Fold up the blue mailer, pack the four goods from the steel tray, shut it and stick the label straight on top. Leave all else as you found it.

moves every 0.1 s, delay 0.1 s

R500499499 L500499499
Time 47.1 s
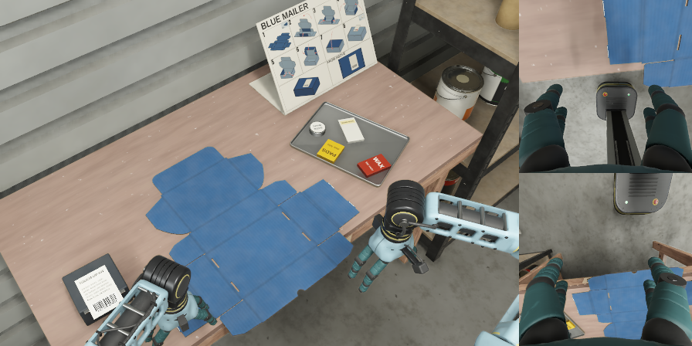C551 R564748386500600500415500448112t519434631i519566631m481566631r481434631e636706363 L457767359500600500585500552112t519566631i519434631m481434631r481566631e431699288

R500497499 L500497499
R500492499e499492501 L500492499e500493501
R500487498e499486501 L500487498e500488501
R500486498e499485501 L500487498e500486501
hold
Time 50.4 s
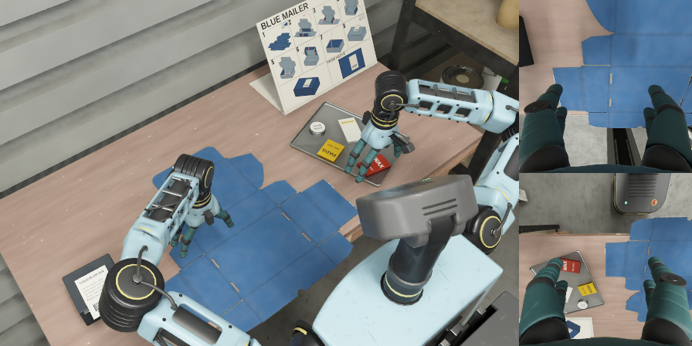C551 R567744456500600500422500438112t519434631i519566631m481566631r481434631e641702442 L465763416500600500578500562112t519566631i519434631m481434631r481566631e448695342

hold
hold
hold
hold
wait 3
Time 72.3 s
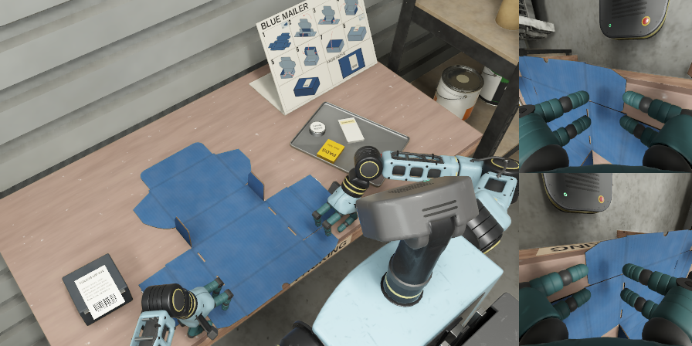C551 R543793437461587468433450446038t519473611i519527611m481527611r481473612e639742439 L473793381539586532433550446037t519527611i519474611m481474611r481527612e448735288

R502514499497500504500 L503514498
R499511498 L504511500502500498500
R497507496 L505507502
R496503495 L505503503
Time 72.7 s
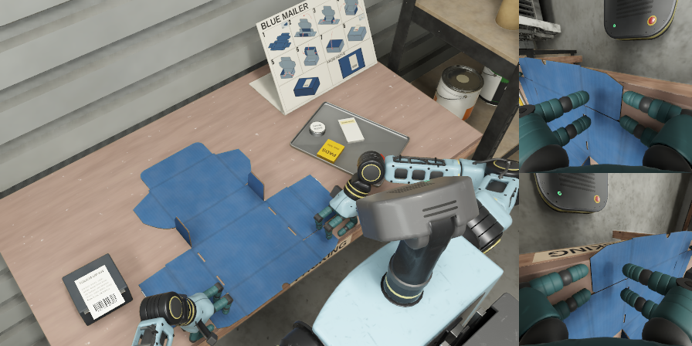C551 R543797437457583465435445448038t519473611i519527611m481527611r481473611e641742437 L474797381543583535435555448037t519527611i519474611m481474611r481527612e449736286

R495502495 L506502503
R496502496 L505501503r500501500
R496502497 L505501503
Lr500501500
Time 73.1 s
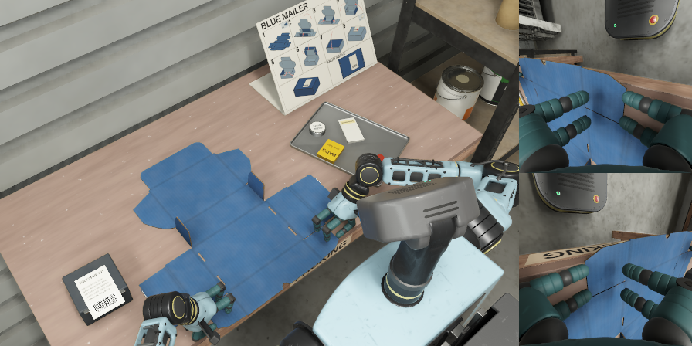C551 R542798435457584466435445447037t519474611i519527611m481527611r481474610e639744437 L475798382543583535435555448037t519526611i519474611m481474611r481526611e449737287

hold
Rr500498502 Lr500501501
Rt500498502
Lt500501501
R498502497
R498502497
R498501497 L503500502
R498499497 L503498502r500501501
R498497497 L503496502
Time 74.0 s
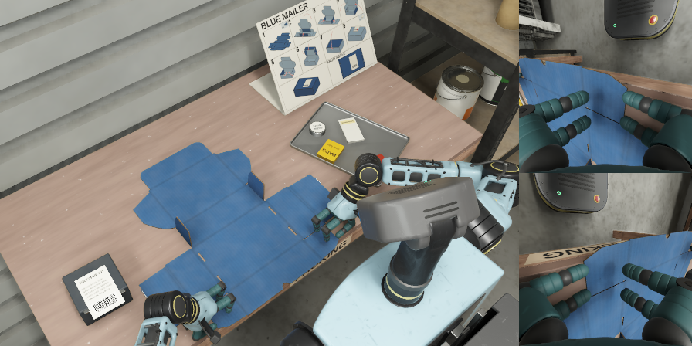C551 R542797435458584466435446447038t519473611i519527611m481527611r481473611e639744437 L475797382543584534435555448037t519527611i519474611m481474611r481527611e449738288

R497493497 L504492502
R497490497 L504489502
R497486496 L505485502r500500499
R496484495t500501499 L507483503t500499499r500499499
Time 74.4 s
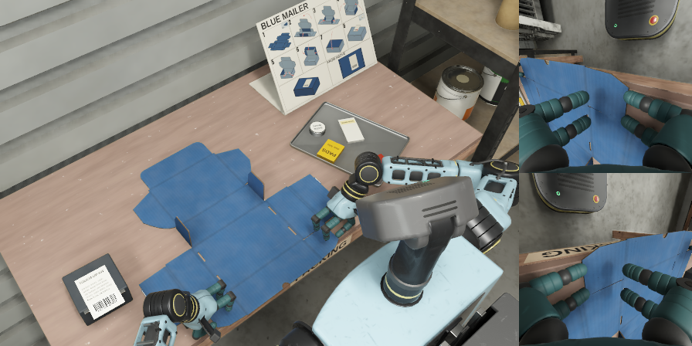C551 R541796435458584466435445448040t519471613i519527611m481527611r481471613e639743438 L475795382543584534435555448039t519528613i519474611m481474611r481528613e448737288

R494482494t500502499r500502499 L508482505
R492482492t500502498r500502498 L510482506t500498498r500499498
R490482491 L511483507r500499498
R489484489t500502498r500502498 L513485509
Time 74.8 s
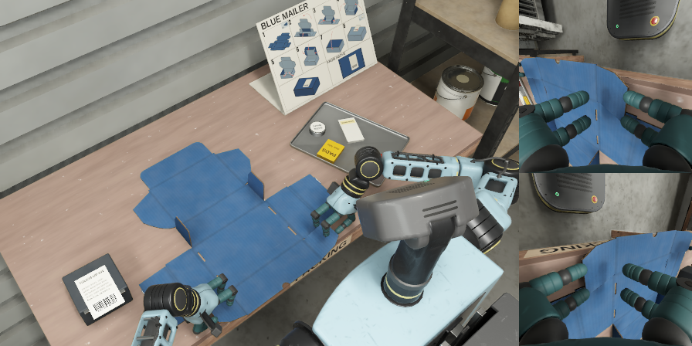C551 R541790435458584466435446447039t519472613i519527611m481527611r481472613e639742439 L476789383542584534435555448038t519528612i519474611m481474611r481528612e448736288

R487485488 L514486510
R486487487r500501499 L515487510
R485489487 L516489511t500501501
R485490486r500499501 L517491512t500502502r500502502
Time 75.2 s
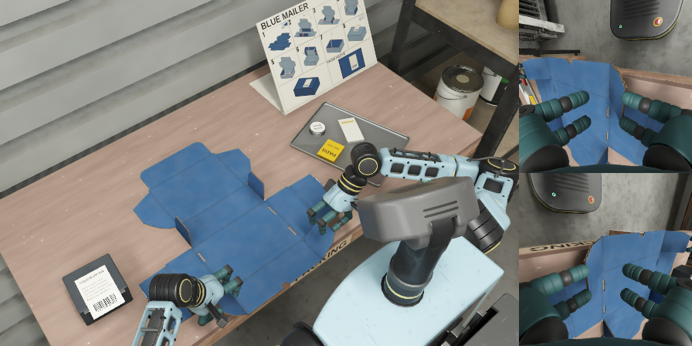C551 R537784432458584466435446447036t519475610i519527611m481527611r481474610e636743440 L480784386543584534435555448035t519525610i519474611m481474611r481525610e447737291

R484492485t500498502 L518493513
R482494485r500498502 L519494513r500503503
R481496484499500501500t500497503r500497503 L520497514t500503503
R480499483 L521499516r500504503
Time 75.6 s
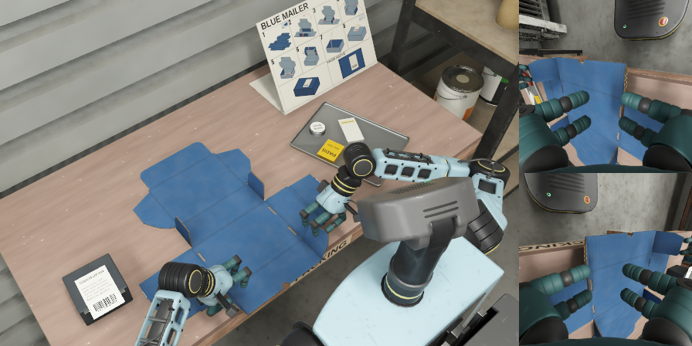C551 R532780428458584466435445447035t519476609i519527611m481527611r481475609e631747441 L485780390543584534435555448035t519525609i519474611m481474611r481525609e447741296

R479501482t500496504r500496504 L523502517t500504503r500505503e500513521
R478505481t500495504r500495504 L524505517t500505504r500506504
R478510481t500494504r500494504 L523511517t500506504
R480516482t500493504r500493504 L521517515t500507504r500507504
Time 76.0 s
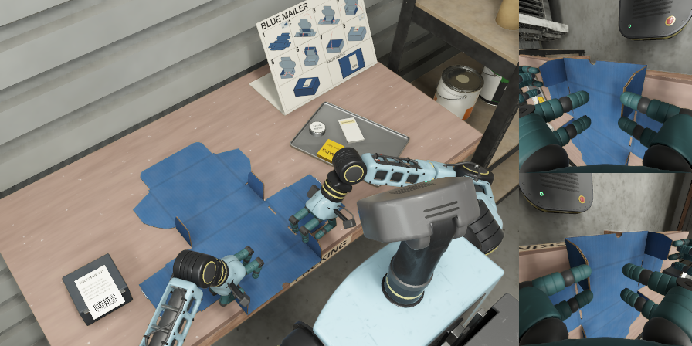C551 R524779421457584466435445447034t519477610i519527611m481527611r481476610e621753442 L493780396543584534435555448034t519524610i519474611m481474611r481524610e447746306

R484523486t500492504r500492504 L517524512r500508504
R488528489t500493502r500495502 L513527509t500506503r500505502
R493528493r500500499 L508527505t500502500r500500499
R497527495t500498499r500502498 L505527502r500498498
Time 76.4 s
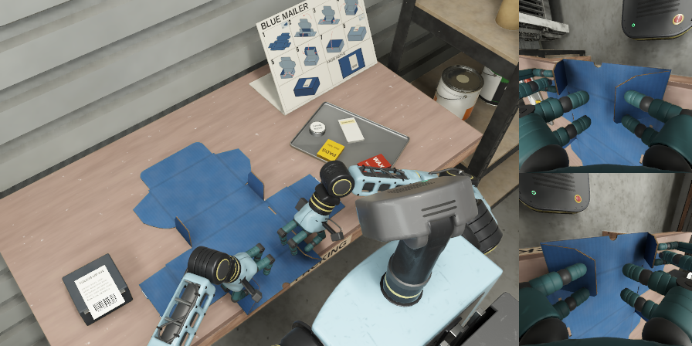C551 R519787417457583465435445448040t519470614i519527611m481527611r481471613e617758440 L498788400543583534435555448040t519530614i519474611m481474611r481529613e449752310

R499523497t500499499 L503523500t500500499
R500517499 L502517500t500500499
R500511499t500499499 L501510500
L500505500t500500499
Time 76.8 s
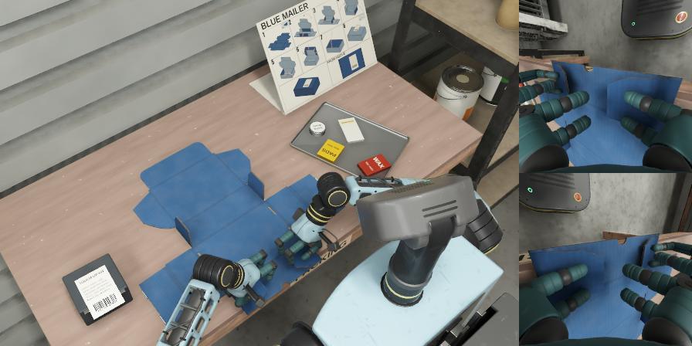C551 R518794416457583465435445448039t519472612i519527611m481527611r481473612e617759439 L499794401543583535435556448039t519529613i519474611m481474611r481527612e451753309

hold
hold
hold
R501497500 L500497499
R503493501 L498493498
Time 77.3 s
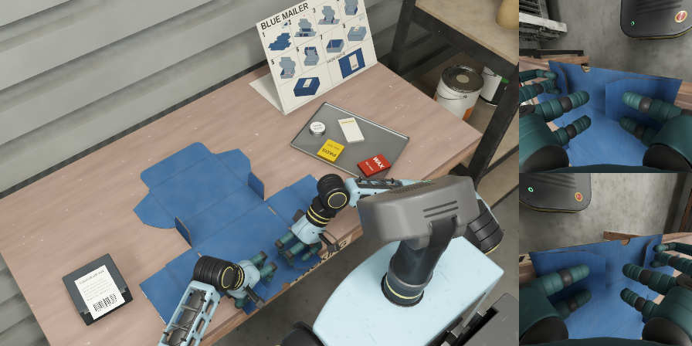C551 R518795416457583465435445448037t519474611i519527611m481527611r481474611e617759439 L499795401543583535435555448036t519526611i519474611m481474611r481526611e451754309

R506484504 L494484495
R511477507t500497501 L490477491
R517473512 L484473486
R523474517501500499500 L479474481499500501500
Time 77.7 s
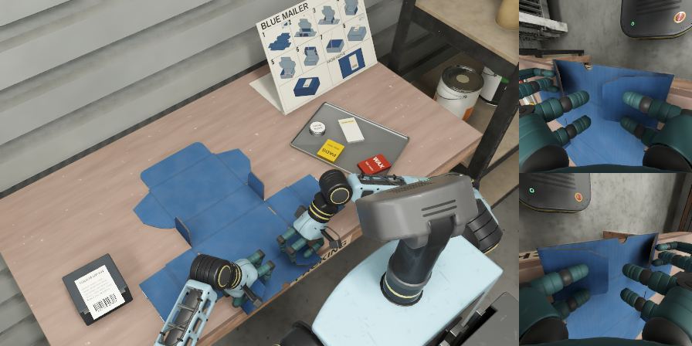C551 R520791418457583465435445448038t519473612i519527611m481527611r481473611e619757440 L497791399543583535435555448037t519527612i519474611m481474611r481527611e449751308

R529479524502500497500t500499500 L471479477497500503500t500501500
R535486530504500495500t500500499 L463486473496500505500t500500499
R538493537503499495500t500501499 L455493472496501504500
R538499543 L449499472
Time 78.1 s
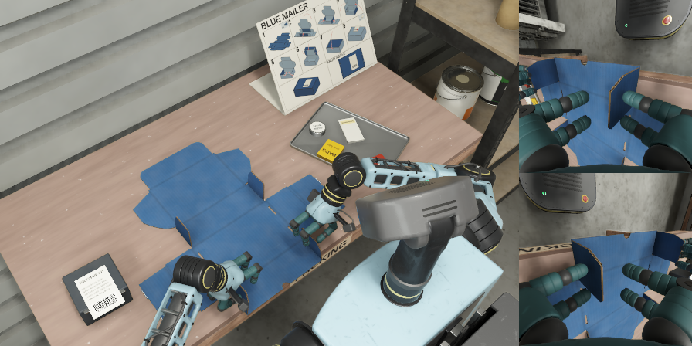C551 R529784425459585467434447447039t519472612i519527611m481527611r481473611e627750442 L488784392541585533434552446037t519527611i519474611m481474611r481527611e447744300

R535505548501497498500 L445505477499503501500
R530509552501495500500 L442510483500505501500
R524514555501492500500 L441514489500508501500
R520516557500491500500 L441517493500510500500
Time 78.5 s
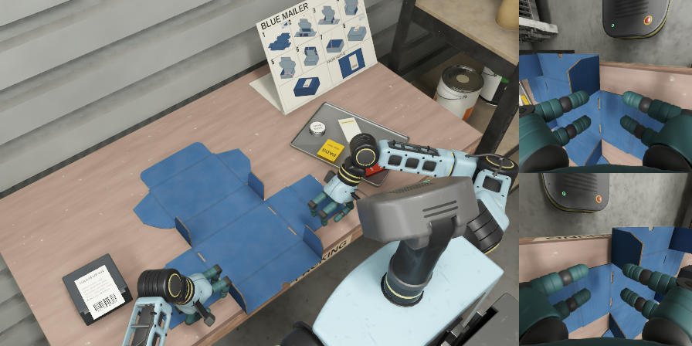C551 R541784441462587468434450444038t519473611i519527611m481527611r481473611e636742441 L470785384540586531431550448037t519526611i519474611m481474611r481527611e446735291

R517518555500490499500 L442518496500510501500
R515517551500490499500 L446517497499510501500
R512514540501492499500 L458514498499508501500
R508509527501494500500 L471509498
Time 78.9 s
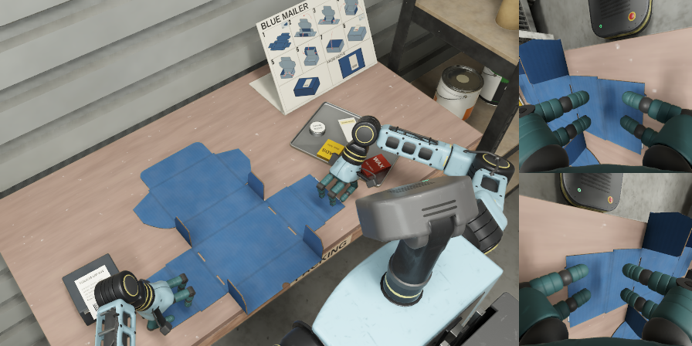C551 R547790460466586463441450437038t519473611i519527611m481527611r481473611e632743442 L450790382543586526426551456037t519526611i519474611m481474611r481527611e446738294

R505505514 L486505499500503501500
L494502499
hold
hold
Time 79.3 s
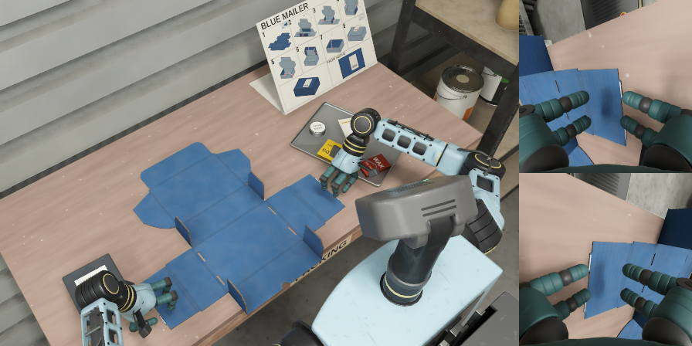C551 R549792468468586461444450434038t519473611i519527611m481527611r481473611e629745444 L442793382545586523424550460037t519526611i519474611m481474611r481527611e446740298

hold
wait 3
L502499500
hold
hold
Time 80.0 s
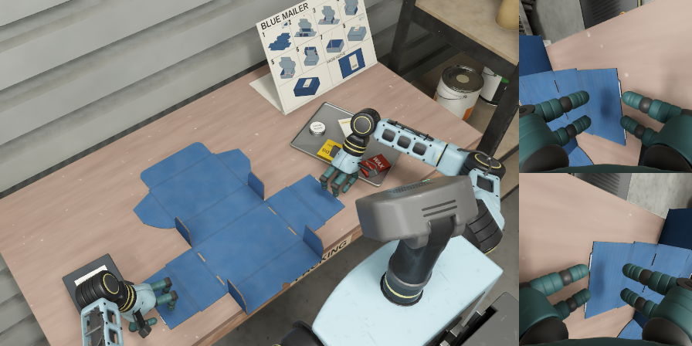C551 R549793467468587462444450434038t519473611i519527611m481527611r481473611e629745444 L442793382544587523423550460037t519526611i519474611m481474611r481527611e446740298

hold
hold
R500504500499500501500 L500504499501500498500
R500508501497500503500 L500507500502500496500
R500512501496500504500 L500511500503500495500
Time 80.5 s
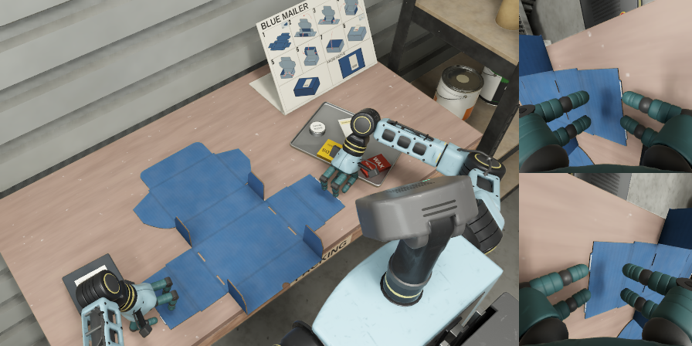C551 R549793468467586461444449434038t519473611i519527611m481527611r481473611e629745443 L442794382545586524424551460037t519526611i519474611m481474611r481527611e446740298

R500513501496500503500 L501512501503500496500
R499510499497500502500 L503511501502500497500
R497506497 L504507502
R496503496 L505503503
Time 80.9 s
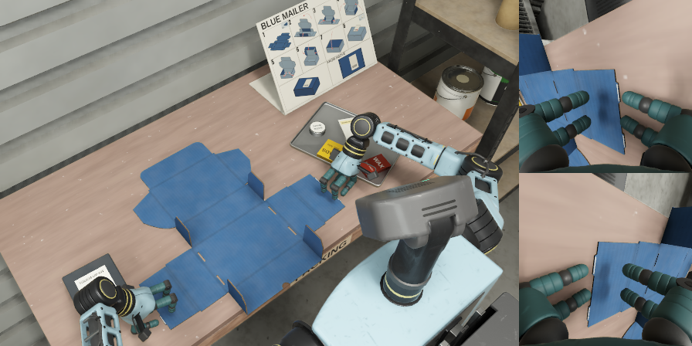C551 R548797468465583457446445436038t519473611i519527611m481527611r481473611e628747443 L442797382549583526426556461037t519526611i519474611m481474611r481527611e446742298

R495501495 L506501503
R496501496 L505501503t500501501
R497501497 L504501502
hold
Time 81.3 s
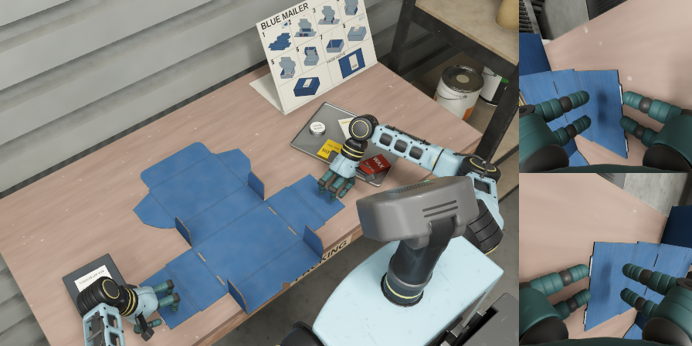C551 R547797467465583457446445437037t519473611i519527611m481527611r481474611e627748443 L444798383549583526426556461036t519526611i519474611m481474611r481526611e447743299

hold
Rt500499501r500499501 L503501501t500501501r500501501
R499500498 L503500501
R499499497
R499498497 L504499501t500501501
R499497497500499501500 L504498501
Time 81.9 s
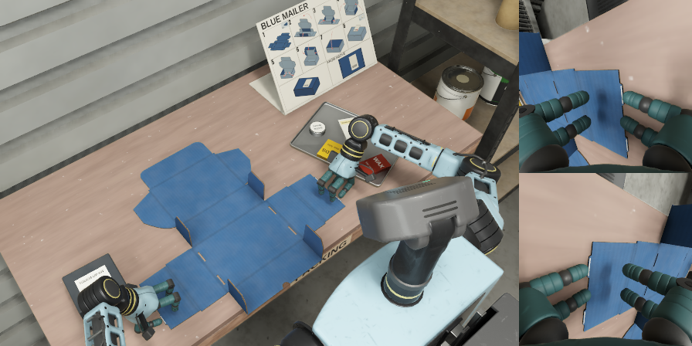C551 R547797467464583458446445437038t519473612i519527611m481527611r481473611e627748443 L444797383549583526426555461037t519527611i519474611m481474611r481527611e447743299

R499496497501500502500 L504496501501500500500
R498494497502502504500 L504493501503498501500
R498491496504504505500 L504490501506496502500t500499499
R497488496504506505500 L504488502506494502500r500498498
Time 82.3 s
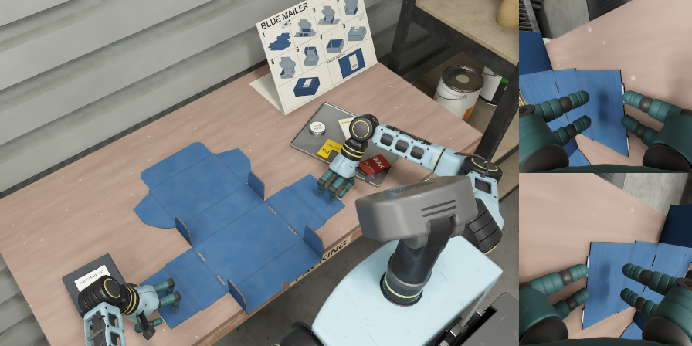C551 R547796467463583459446445436038t519473612i519527611m481527611r481471613e628747443 L444796384548583527427555460038t519528612i519474611m481474611r481529613e447742298

R497485496503508503500r500502498 L505486502504492502500
R496484497501509502500r500503498 L504484504502491501500r500497497
R495483498500510501500r500503497 L504483504501490500500
R495482497499508501500t500501499r500503497 L504482505501492499500
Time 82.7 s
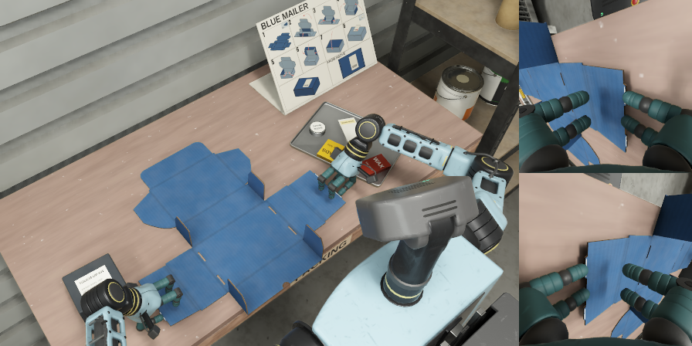C551 R546792466456583466443445439038t519473612i519527611m481527611r481471613e633744441 L445792384543583535429555457037t519527611i519474611m481474611r481528612e447739293

R494480496500506500500r500502499 L505481505500493500500r500500501
R493479495501504499500r500500501 L507479506499496501500r500501501
R491478493502502497500r500499501 L509478507498498503500
R490478492504501496500 L511478508497499505500
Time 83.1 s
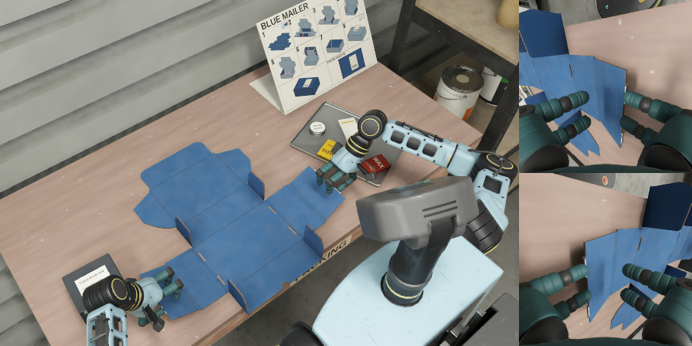C551 R544785466454584470438446444038t519473611i519527611m481527611r481474611e634742442 L445786386539584539432555451037t519527611i519474611m481474611r481527611e446736292

R488478490505501494500 L513478510496499506500e495497512
R487478489506501493500 L514479511494499507500
R485479487506501492500 L516479512494499508500
R484480486507501492500 L517480513493499508500
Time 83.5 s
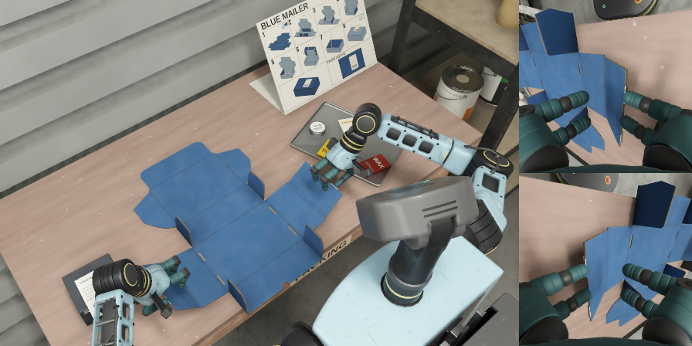C551 R541778463460588475433453442038t519473611i519527611m481527611r481473611e631741444 L449779389533588535430547447037t519527611i519474611m481474611r481527611e445735295

R482480485507501492500 L519480514494499509500
R480479483507501493500 L521480516494499508500
R477479481506500493500 L524479518495499507500
R474479478504500495500 L527480520496500506500
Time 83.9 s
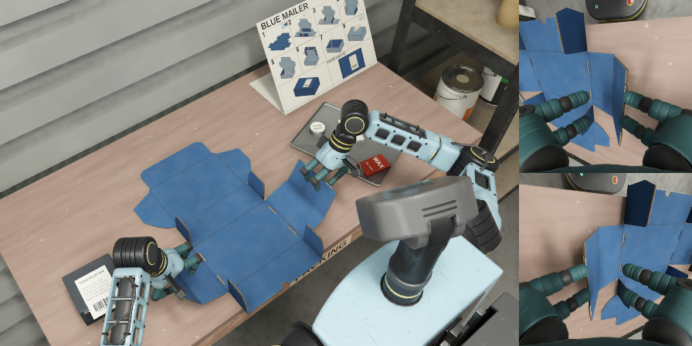C551 R535772459468593483429464440037t519473611i519527611m481527611r481473611e623742447 L454772393524593528426536443037t519527611i519474611m481474611r481527611e443736303

R471481476503500496500 L529481522497500504500
R469484475503500497500t500500501 L531483524497500504500
R469487474503500497500 L532486525
R468490474e461497505 L533490525498499503500
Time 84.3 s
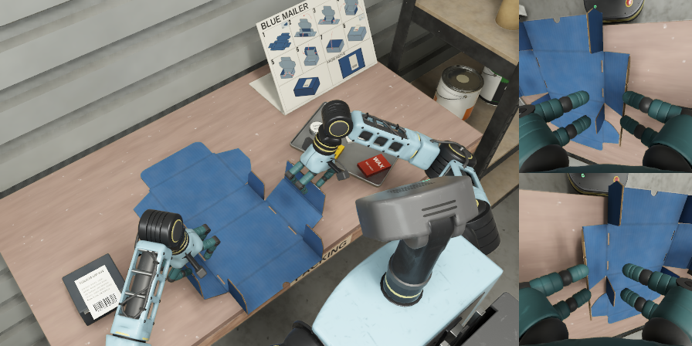C551 R526765451474596487427472438038t519473611i519527611m481527611r481473611e611743451 L463766401518596523424529442037t519527611i519474611m481474611r481527611e443738316

R468493473502501498500e462496503 L533493525498499503500
R469497474502501498500e465491503 L533497524498500503500
R471500475502500498500e468490502 L531500523
R477502480 L525501518499500502500
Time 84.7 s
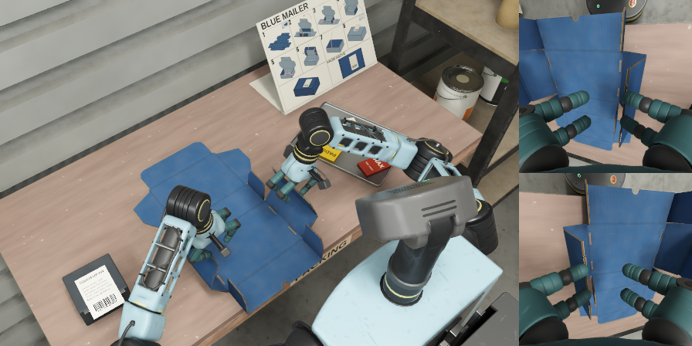C551 R515763443477597490426476438038t519473612i519527611m481527611r481473611e597741452 L474763409515597520424524440037t519527611i519474611m481474611r481527611e445738331

R484501486501500500500 L518502513
R492501492t500500499
hold
R500500498500500500500 Lt500501501
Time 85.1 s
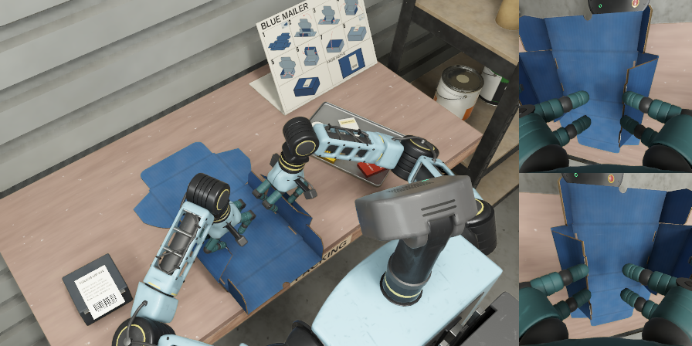C551 R509763437479597491425478437037t519473611i519527611m481527611r481473611e590739452 L481763415513597519423522440037t519527611i519474611m481474611r481527611e447738339

hold
hold
Rt500499501
R503499501t500486511i500513512m500513512r500487512 L499500498t500503503i500498502m500498502r500502502
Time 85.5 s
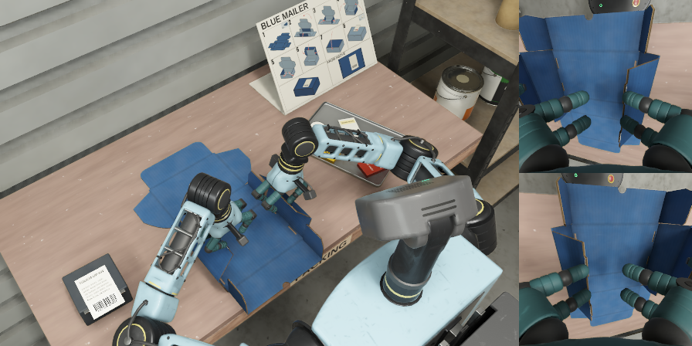C551 R508763437479597491425478437037t519474611i519527611m481527611r481473611e590739452 L481763415513597519423522440037t519527611i519474611m481474611r481527611e447738339

R508499505500500501500t500472521i500525520m500525520r500474520 L495499494501500499500
R516498512499500502500t500473520 L487498488r500501501
R527498520498500503500t500486511r500483510 L477498481502500498500
R535500527497500503500t500496503i500507503m500507503r500490504 L470499475502500498500
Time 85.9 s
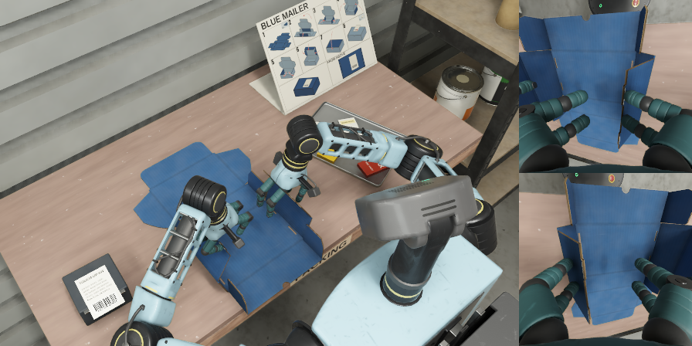C551 R512763440478597491426477437087t519446632i519549630m481549630r481450629e593739452 L478763413514597520423523440041t519529614i519472613m481472613r481529613e446738336

R540503531497500503500t500501499 L466502472503500497500
R540504531497500503500t500500499i500490501m500490501r500510502 L466503471503500497500
R537501528498500503500t500503500i500485500m500485500r500517500 L466504472502500497500t500500499
R529493521t500504501i500488501m500488501r500515500 L470500475501501497500t500499499
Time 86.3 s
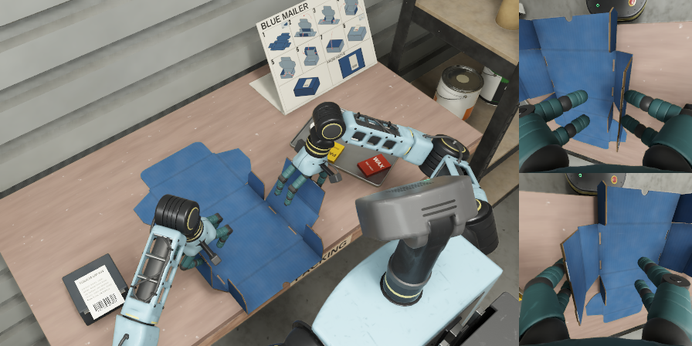C551 R524764450474596487427471438087t519446632i519549632m481549632r481448633e608739452 L467764404517596523424528441042t519530614i519472613m481472613r481528613e443738323

R517484512t500506501i500492501m500492501r500511500 L474493478501501498500
R499480499501500498500t500499499i500511500m500511500r500490499 L485486487
R481481486503500495500t500498498i500513499m500513499 L500481499499500501500
R467490476505500490500e448492509 L516483508496499503500
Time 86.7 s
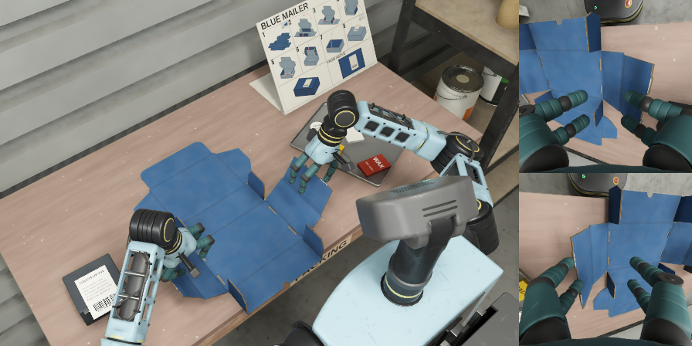C551 R528758453474596487427472438083t519448632i519547632m481547632r481452632e612737453 L460760397519595524424530442041t519529613i519472613m481472613r481528613e442736313

R459502473507500485500e437484508 L529489510493499507500
R457516472509501482500e435477505 L535499505489499509500e501492536
R457528472509501482500e436476499 L536508496486500511500e500486532
R459538472507501486500e443487493 L534520489485500511500e499482524
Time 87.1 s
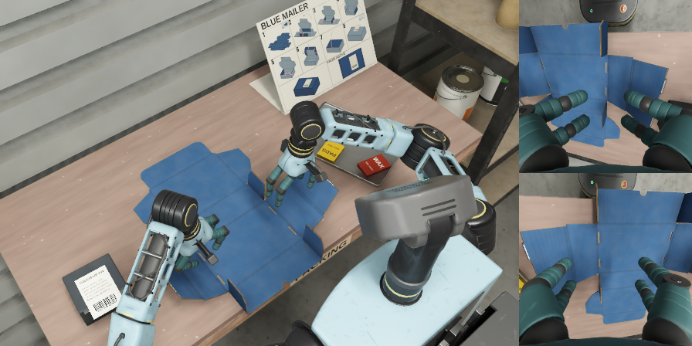C551 R515761445490599495423489437089t519447631i519553631m481553631r481447631e596732455 L468758400512598516423519439041t519529613i519472613m481472613r481528613e442735322

R462545474505500492500e453501488 L532531485487500510500e500484519
R466550476 L529541485490499508500e501495511
R469551477501500500500 L525546487e502508503
R474545480 L519542489e503513499
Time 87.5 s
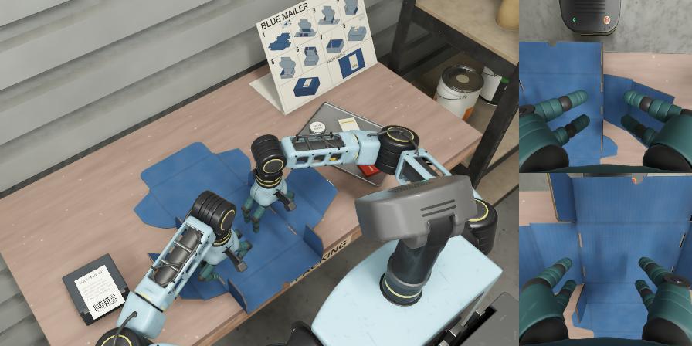C551 R501778436501600501422501437089t519447631i519553631m481553631r481447631e575732450 L479771395500600500423500437041t519529613i519472613m481472613r481528613e442730329

R481534485 L513533492
R488521490 L508520495
R495511495
L503503499
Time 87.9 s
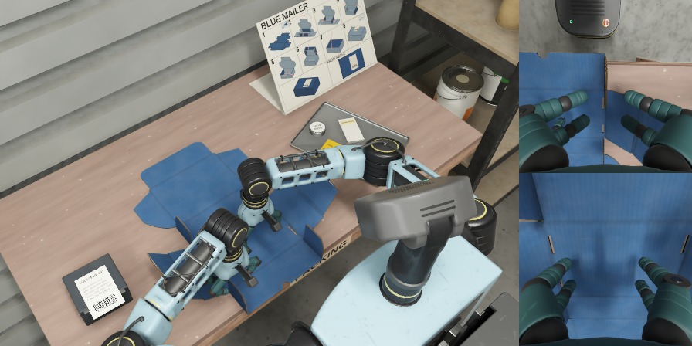C551 R496787432501600501422501437089t519447631i519553631m481553631r481447631e571736447 L482780393500600500423500437041t519529613i519472613m481472613r481528613e443733329

hold
hold
hold
R502503500 L500500499
R502506500 L501501499
